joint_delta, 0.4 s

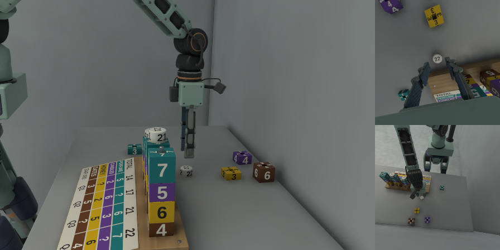R joints 46 56 44 95 -49 50 24, 544 -139 885, 1 0 -100, -8 -100 0, 48. Torso joints 416. Base. Camera 308 -993 1197, 25 93 -27, 97 -25 4

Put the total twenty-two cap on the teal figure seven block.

R488521480496487479507500 B500500500
